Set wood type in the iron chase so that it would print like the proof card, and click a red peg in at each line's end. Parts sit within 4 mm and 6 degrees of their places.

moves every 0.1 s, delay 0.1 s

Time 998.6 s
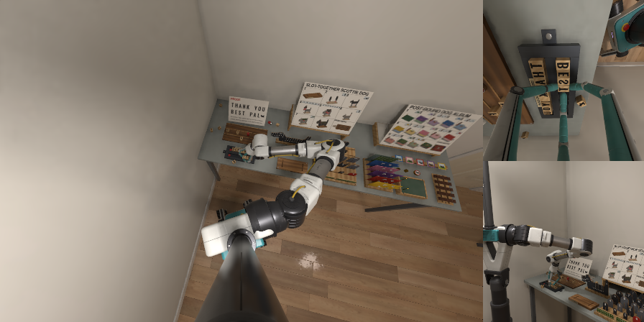C569 R501778366467594508435483426019t500481700i516511700m492505697e605677330

R502490498500501499500t500497499i502501499m497502500
R506484500499503499500t500497499i502501499m497502500
R509480509497510496500t500494500i505502500m490506501
R512480523495518493500t500496501i505502500m489506502
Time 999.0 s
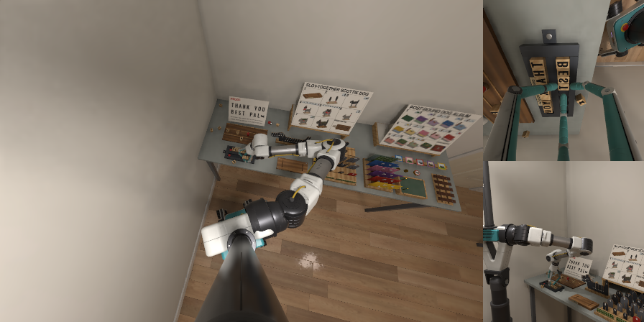C569 R502776366467594508434483427025t500478699i518512700m489506697e606676330

R516484541494525490500
R521487556494528489500t500499500i501500500m495503501
R526490564495529489500
R531493567496528489500
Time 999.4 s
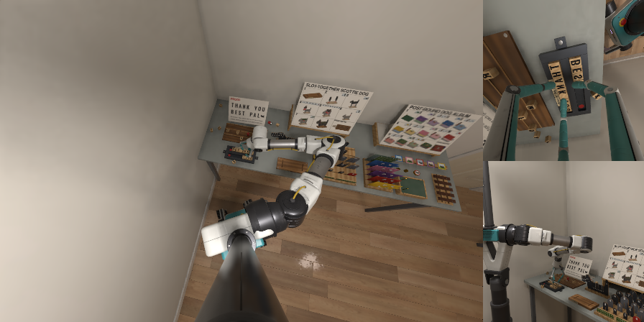C569 R508771377477597508418486445039t500474700i523514700m479512699e603673334

R535494566498527490500e480494517
R539496564498525490500e481495515
R545496561500523491500e484494513
R550498557500520492500
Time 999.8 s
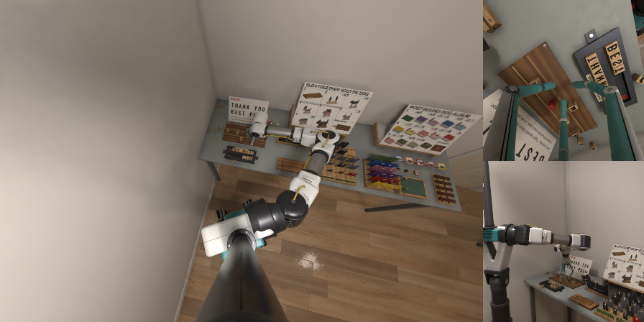C569 R519770399491599509404494473040t500473699i523513700m478513699e596672339

R555498552501518493500
R559499547501515494500
R563500543501513495500
R565501539502511496500
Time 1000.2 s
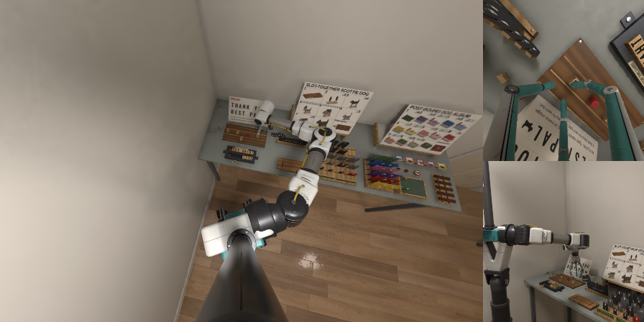C569 R537770417501600509400501494040t500473699i523513700m477513699e593671342

R566504535501508496500e496502501
R564506531501506497500e494501503
R554509524
R540511517
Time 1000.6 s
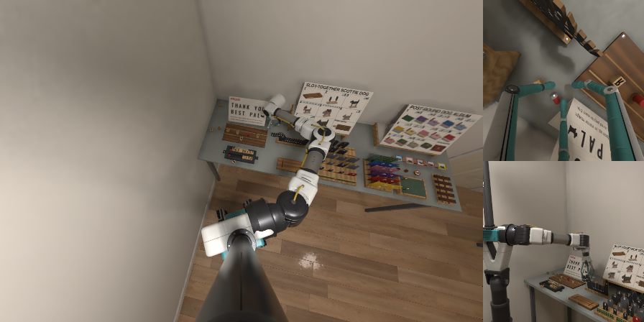C569 R558771429505599509400505504040t500473699i523513700m477513699e592671342

R524509509
hold
hold
hold
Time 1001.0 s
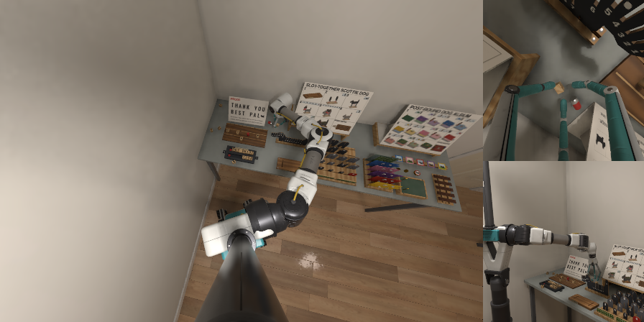C569 R569775434506599509400506506040t500473699i523513700m477513699e590672343

hold
R499505500501499500500
R500511502501498500500
R500516502
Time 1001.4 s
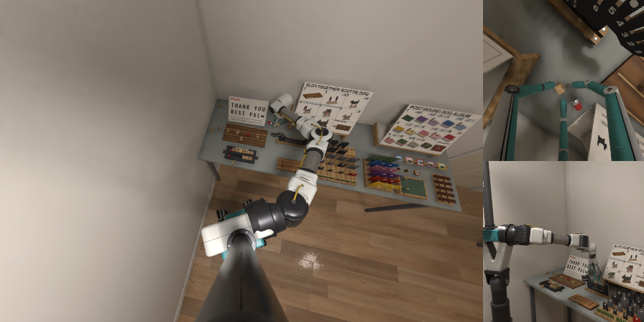C569 R569776434506599510400506505040t500473699i523513700m477513699e590673343

R500515502t500502500i497498499m502499500
R500512500t500508500i492495499m507496500
R500508499t500511500i490494500m510494500
Rt500502499i496498499m503498499
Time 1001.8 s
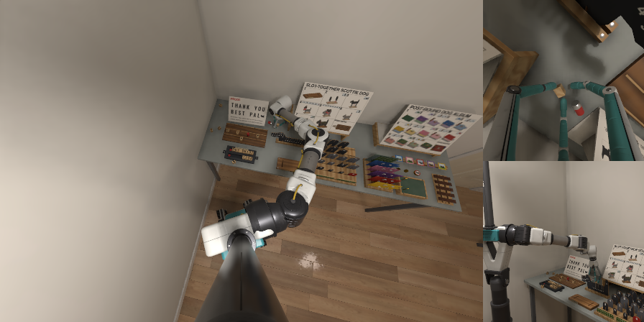C569 R570781435506599510400506504030t500479699i518510699m481511699e587675343

Rt500504499i494497498m506496498
hold
Rt500507499i495497499m506495499
hold
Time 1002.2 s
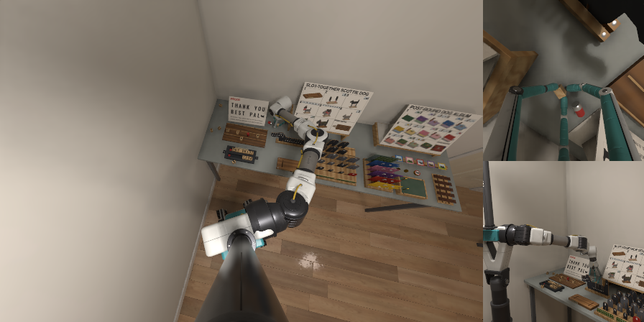C569 R570782436506599511400506504021t500481699i511507697m485511699e587676343

Rm504494499
Rm504493498
Rt500504499
R499491498
R498478498
R491464495500503500500
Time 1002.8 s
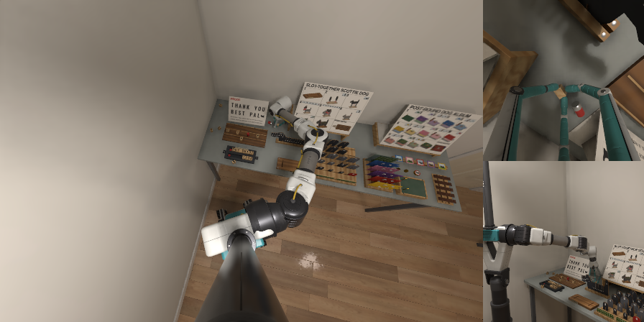C569 R570782435506599510400506504019t500481699i509505697m485511699e587676343

R479455491500507500500
R462456483499513500500e505482501
R444463477499519501500e497485506
R432472470499524501500
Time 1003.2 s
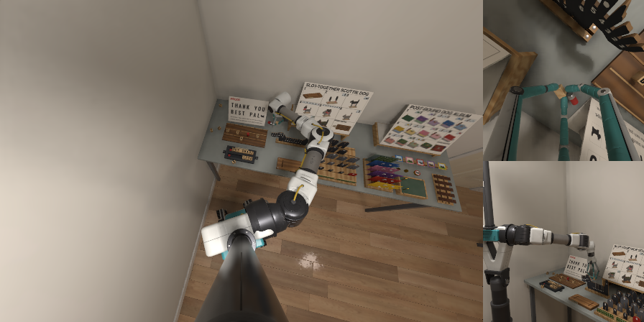C569 R564770434507599510401506510019t500481699i509505697m485510699e590671343

R426481465499527501500
R425487460499528501500m504492498
R426492456498529501500
R429496451499529500500e481505509
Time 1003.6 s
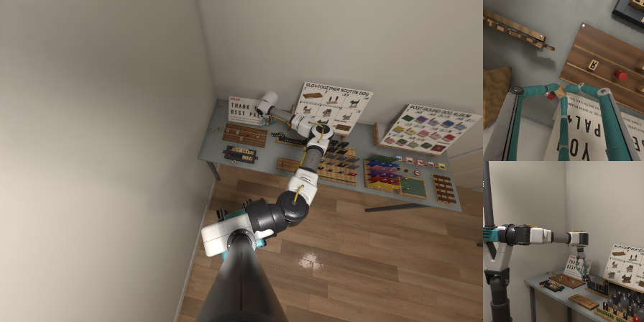C569 R542763423508599508407505537019t500481699i509505697m485510699e588668344

R433497446499530500500e483503508
R437499441499530500500
R442500437499530500500
R446502433499529500500
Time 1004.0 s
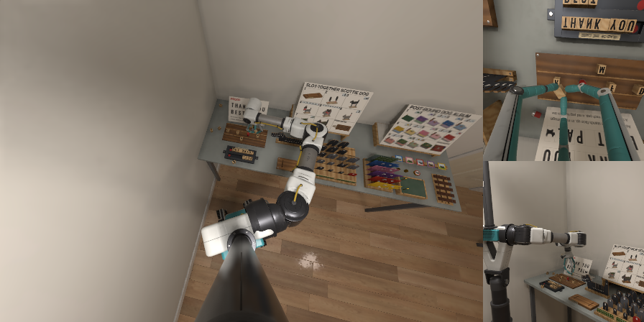C569 R520762407510599504424505565019t500481699i509505697m484510699e583670347

R450504430500529499500
R454509429500528499500
R459514429500527499500e485517502
R467521438499523499500
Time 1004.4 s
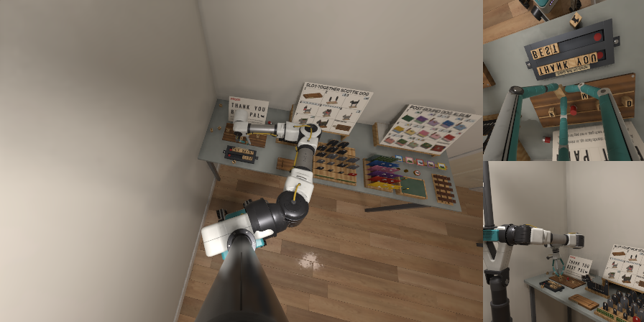C569 R504764385511599501448505586019t500481699i509505697m484510699e578674349

R477526454499517499500
R486525471499511500500
hold
R498507493
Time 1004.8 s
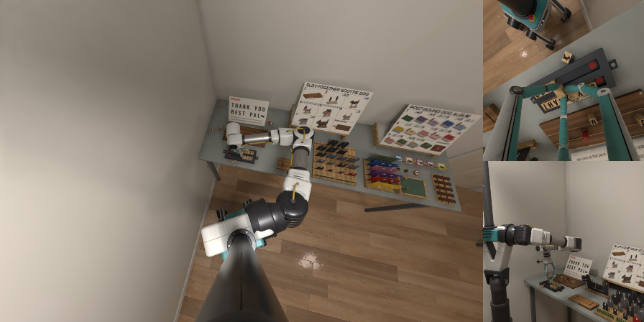C569 R496771369512599498468506595019t500481699i509505697m484510699e574680349

hold
hold
R499499499
hold
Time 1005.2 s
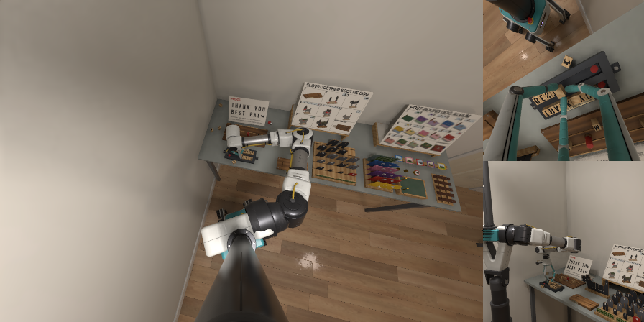C569 R495773368512599497470506595019t500481699i509505697m484510699e574682349

hold
R498498498
R498499498501501500500
R498503498
R499507498
R499509498
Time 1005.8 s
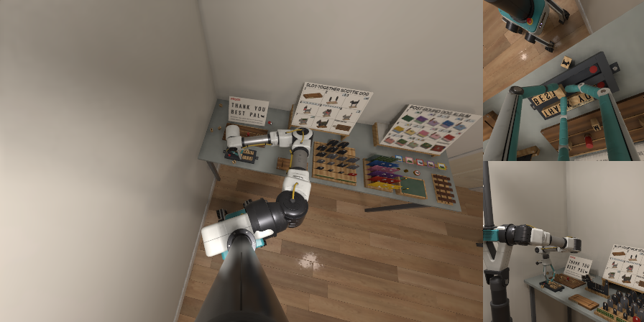C569 R495773367512599497471506595019t500481699i509505697m484510699e573682349

R499509499
R500509499
R500508499
R501507498
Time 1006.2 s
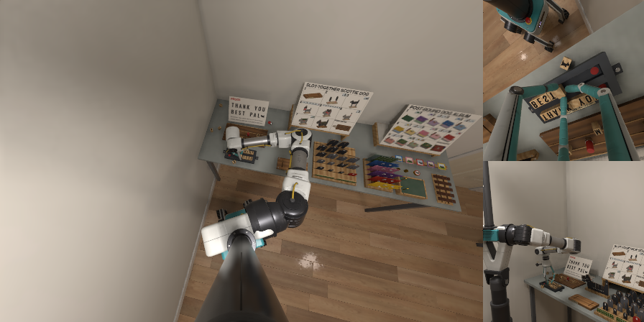C569 R495777367512599498471506595019t500481699i509505697m484510699e573684348

R502506498
R503505497
R503503497
R502501497
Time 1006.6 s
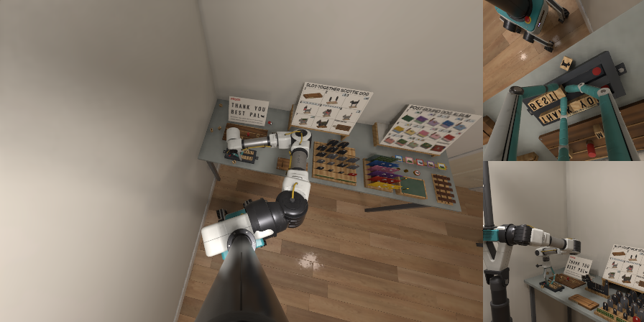C569 R495779367512599498471506595019t500481699i509505697m484510699e573685348

hold
Ri501500500m503493498
R500499498
hold
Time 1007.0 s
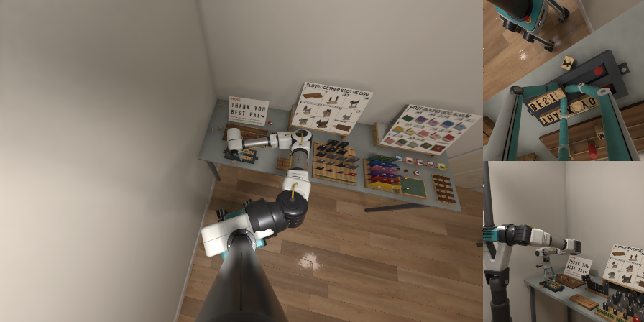C569 R496780367512599498471506595019t500482699i509505697m484510699e574685347

hold
Rt500503499i501501500m504494498
Rt500502499m502496499
R499498499t500501500i500500501m501499500
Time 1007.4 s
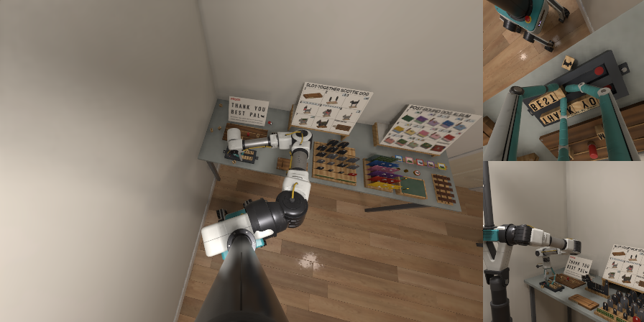C569 R496780367512599498471506595020t500482699i510506697m483510699e574685347

R498497499t500499500i500499500m499500500
Rt500498500i501500500m499500500
R498494499500499500500t500498500i502501500m498500500
R498486499500497500500t500497500i503502500m498501500
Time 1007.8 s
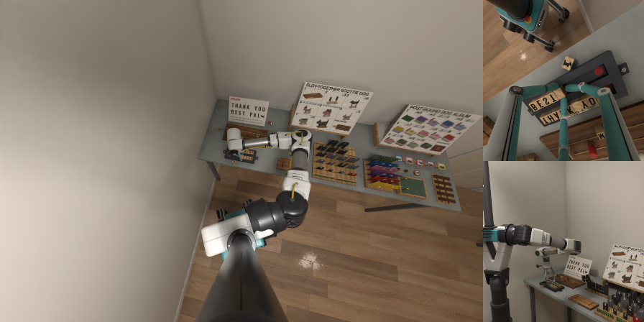C569 R496779367512599498471506595022t500480699i510505698m482511700e574685347

R497477501500490501500t500497500i503502500m497502500
R494469507500478502500i506504501m498501500e504480505
R489466515499465504500t500498500i507504501
R483469525500455505500i506504501
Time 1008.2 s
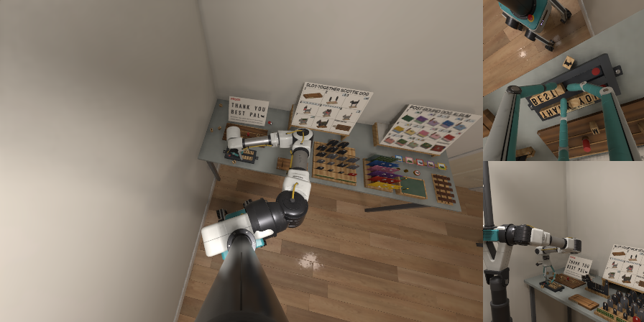C569 R495774368511599499462505592030t500477699i514508698m479513700e574682348

R478475534500450505500
R473482541501448504500i502501501
R471487545502447503500e477486511
R468491549504447503500e473488511
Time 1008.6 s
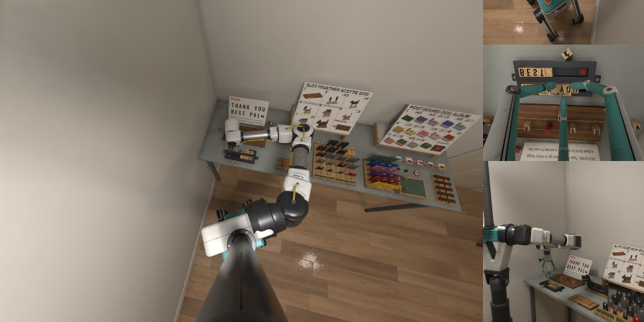C569 R488766378505600502421503561035t500476699i520512699m479512700e571676351

R467494550505447503500e471490510
R467497551505447502500
R467498551506447502500
R467500550507447501500
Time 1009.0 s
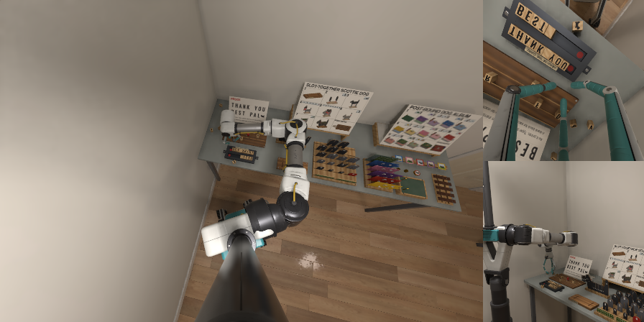C569 R478764394499600507400499507036t500476699i521512700m479512700e562672354

R468501549508447501500
R469503548510447500500e464500504
R471507546510448499500e462503502
R473513543511449498500e461507500
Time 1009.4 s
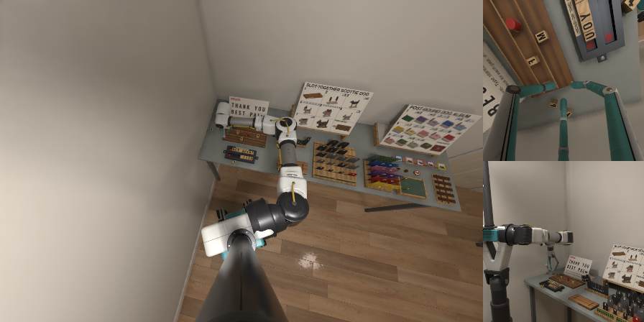C569 R467764411492599512413499450036t500476699i521512700m479512700e550672356

R476519537511453498500e463511498
R481525528510461498500
R487525518508471499500
R493518509505483499500
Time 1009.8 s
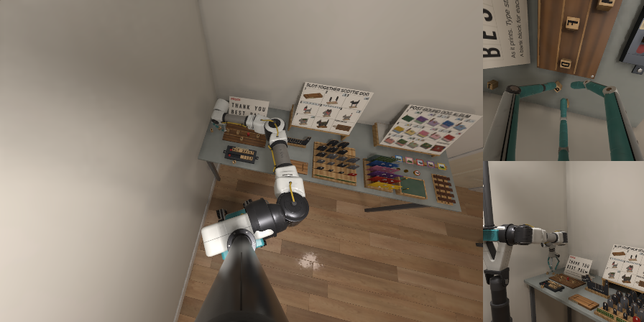C569 R459770424487598516451508413036t500476699i521512700m479512700e538674356

R498509503
R499502500502497500500
hold
hold
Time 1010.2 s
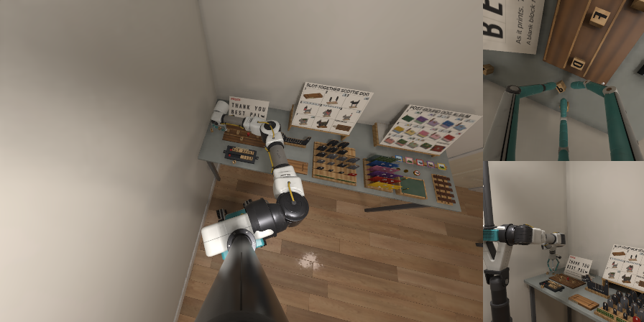C569 R458775427485597518464512407036t500476699i521512700m479512700e535677355

R499505499
R498511500
R497515501
R497515501t500502500i497499500m503498500
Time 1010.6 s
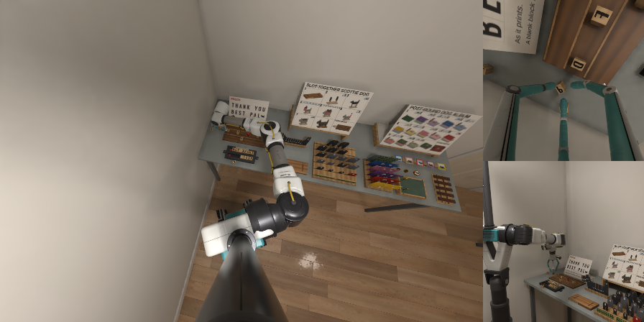C569 R457776427484597519465512407036t500476699i521512700m479512700e534678355

R498512501t500508500i495498500m505497500
R498508500t500510500
Rt500504500i496497500m505497500
R499502499t500498500i496497500m501499500
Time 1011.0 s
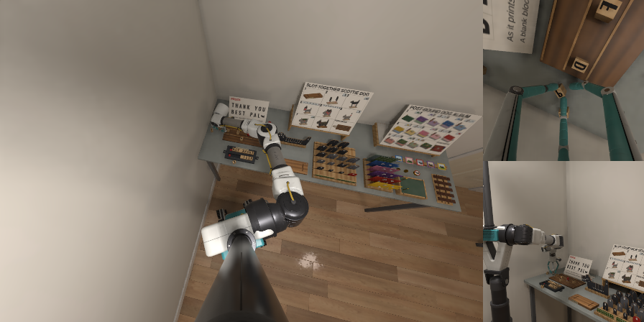C569 R457781428485597519464512407027t500482699i517510700m482511700e531681353

Rt500503499i496498499m506495498
Rt500508498i494497498m507495497
hold
Rm506494497
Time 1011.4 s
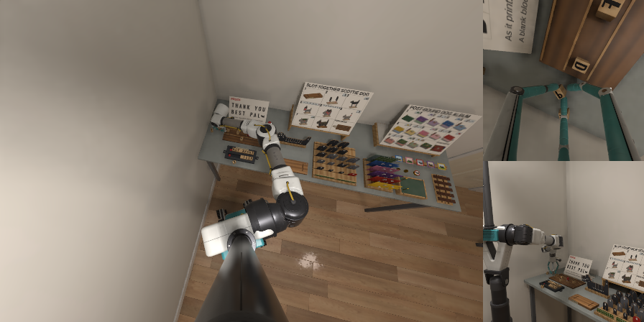C569 R456782428485597519464512407022t500482699i512507699m484511700e531681353

Rm505492497
Rm505491498
R500491498500501500500
R500479498499503500500
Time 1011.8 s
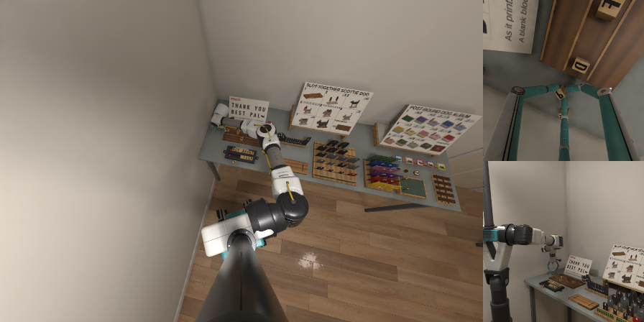C569 R456782428485597519464512407019t500483699i509506698m484512699e531682353

R502466494497512500500
R505457488494526500500e512476507
R510457479492538500500e516475508
R515462470490547500500e522477506
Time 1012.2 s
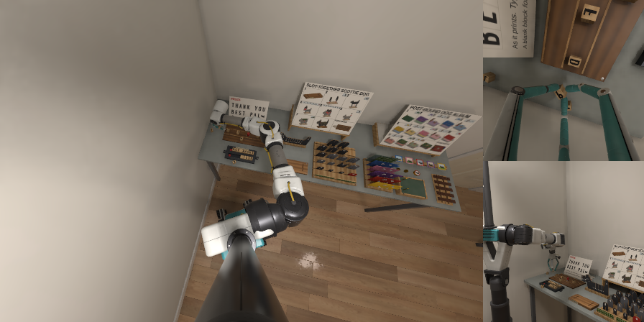C569 R458772426487598517449509414019t500483699i509506698m484511700e534677355

R519471462490550499500
R523479456491552499500
R525486452492552498500
R526491449494553497500
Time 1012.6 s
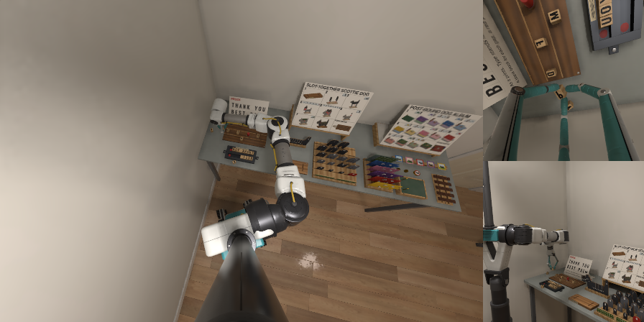C569 R463764416495599513415502447019t500483699i509506698m484511700e542671357

R527494448495553496500e525499499
R528497447496553495500m505491498e524501498
R528499447497553494500e523501497
R528501447498553494500e523504496
